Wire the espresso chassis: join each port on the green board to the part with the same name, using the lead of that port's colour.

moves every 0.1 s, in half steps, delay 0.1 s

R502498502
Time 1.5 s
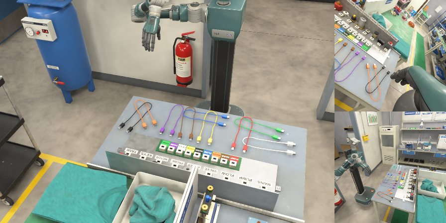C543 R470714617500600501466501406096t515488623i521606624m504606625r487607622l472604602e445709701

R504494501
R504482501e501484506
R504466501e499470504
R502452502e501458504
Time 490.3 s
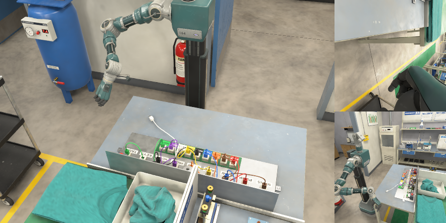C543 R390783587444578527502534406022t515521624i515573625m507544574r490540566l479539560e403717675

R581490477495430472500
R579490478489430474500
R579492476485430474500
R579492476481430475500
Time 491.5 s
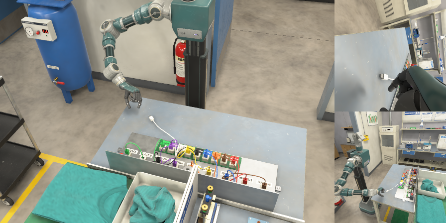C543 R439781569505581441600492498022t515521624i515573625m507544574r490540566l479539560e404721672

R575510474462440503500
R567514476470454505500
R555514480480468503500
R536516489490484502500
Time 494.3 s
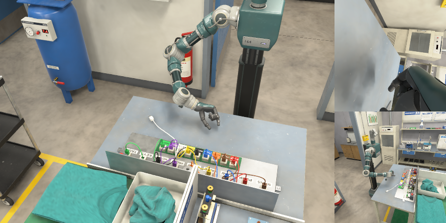C543 R548785529536561429589500545022t515521624i515573625m507544574r490540566l479539560e502738628

B500561500
B500555499
B500549499
B500541500
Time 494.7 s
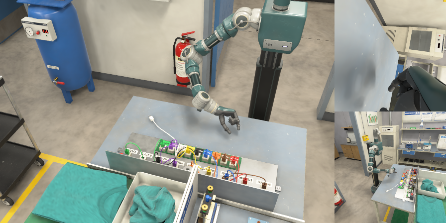C543 R568785522536561429589500545022t515521624i515573625m507544574r490540566l479539560e519738622

B500533500
B500525500
B501517500
B500508500
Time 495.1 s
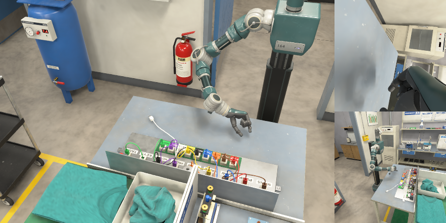C543 R580785517536561429589500545022t515521624i515573625m507544574r490540566l479539560e533738617

hold
hold
hold
hold
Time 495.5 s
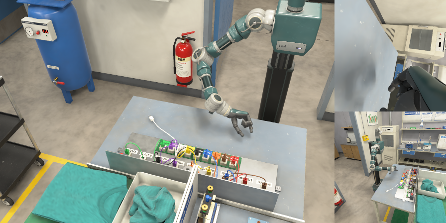C543 R581785517536561429590500545022t515521624i515573625m507544574r490540566l479539560e535738616

hold
hold
hold
hold
E495500
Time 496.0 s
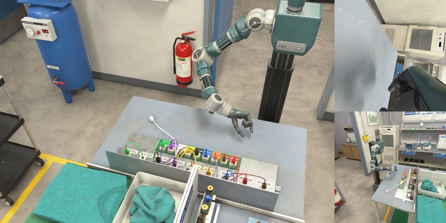C543 R581785517536561429589500545022t515521624i515573625m507544574r490540566l479539560e535738616

E474499
E442497
E407495
E383493
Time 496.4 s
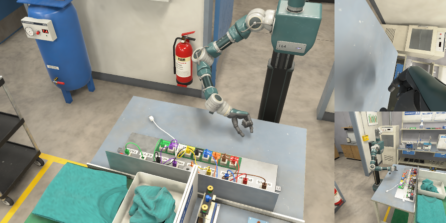C543 R581785517536561429589500545022t515521624i515573625m507544574r490540566l479539560e535738616

E375492
E388493
E418495
hold
